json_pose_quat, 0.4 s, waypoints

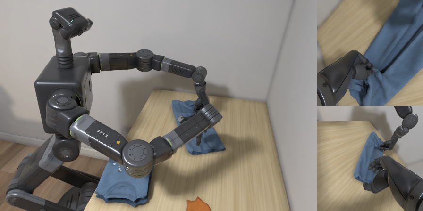R 558 -171 102, 0 1 -100, 10 100 1, 47, tips 15 16 124, 21 78 125, 4 78 125, -12 78 121, -28 80 109. L 629 119 42, -47 14 -87, -84 25 49, 0, tips 14 -42 125, 22 -53 127, 4 -51 126, -13 -47 122, -28 -49 109. Base. Camera 300 -960 791, 9 84 -54, 99 -12 -1
{"right": {"position": [0.558, -0.171, 0.102], "rotation": [0.002, 0.049, 0.999, 0.005], "gripper": 0.047, "thumb": [0.015, 0.016, 0.124], "index": [0.021, 0.078, 0.125], "middle": [0.004, 0.078, 0.125], "ring": [-0.012, 0.078, 0.121], "little": [-0.028, 0.080, 0.109]}, "left": {"position": [0.629, 0.119, 0.042], "rotation": [0.152, 0.578, -0.776, -0.202], "gripper": 0.000, "thumb": [0.014, -0.042, 0.125], "index": [0.022, -0.053, 0.127], "middle": [0.004, -0.051, 0.126], "ring": [-0.013, -0.047, 0.122], "little": [-0.028, -0.049, 0.109]}, "base": [0.000, 0.000, 0.000]}

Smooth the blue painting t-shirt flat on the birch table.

{"right": {"position": [0.558, -0.170, 0.102], "little": [-0.028, 0.081, 0.109]}, "left": {"position": [0.631, 0.119, 0.039], "rotation": [0.155, 0.574, -0.777, -0.207], "thumb": [0.020, -0.080, 0.103], "index": [0.019, -0.028, 0.114], "middle": [0.005, -0.040, 0.120], "little": [-0.027, -0.049, 0.109]}}
